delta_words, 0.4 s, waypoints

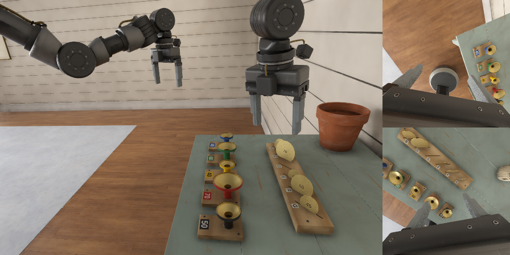R 170 192 468, 10 99 6, 69 -3 -72, 79. L -97 166 869, 0 100 0, 74 0 -68, 110. Camera 1231, -2 38 93, 100 6 0

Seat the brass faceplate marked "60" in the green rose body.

R right 51 down 116 near 4 tipaway 15 cw 13 tipright 17 close 7 L near 1 tipaway 0
